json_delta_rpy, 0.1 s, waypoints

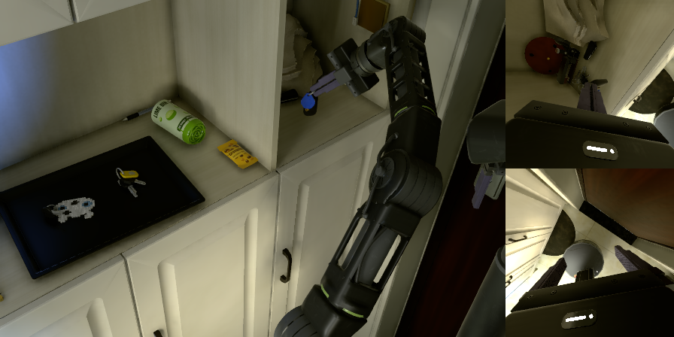R 434 -199 1148, 0 0 -100, 0 -100 0, 110. L 647 213 1258, 36 56 -74, -40 -63 -67, 3. Camera -447 264 1985, 74 7 -67, 11 -99 2

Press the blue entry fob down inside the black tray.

{"right": {"position": {"x": 0.3, "y": 0.7, "z": 0.0}, "rotation": {"roll": 0.0, "pitch": -0.1, "yaw": 0.0}}, "left": {"position": {"x": 0.1, "y": 0.7, "z": -1.1}, "rotation": {"roll": 0.1, "pitch": -0.1, "yaw": 0.1}, "grip": 0.04}}
